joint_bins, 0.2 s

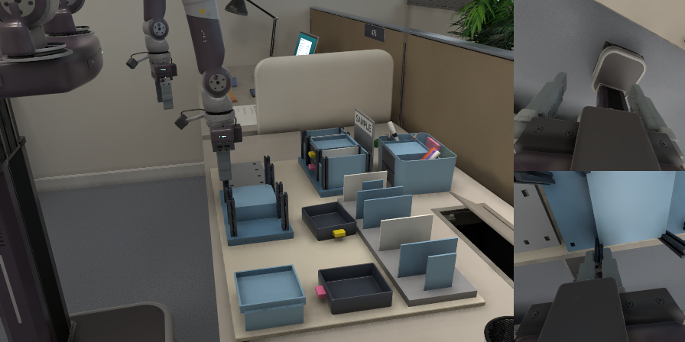R joints 1 51 36 86 1 7 1, 413 -192 101, 0 0 -100, -4 -100 0, 13. L joints 19 28 43 115 -1 -5 -9, 289 269 176, 0 0 -100, 17 -99 0, 94. Torso joints 840. Base. Camera 313 -1225 534, 16 91 -39, 98 -19 -5

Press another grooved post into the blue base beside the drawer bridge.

128 123 128 132 128 129 128 0 128 128 128 128 127 127 128 255 128 128 128 128
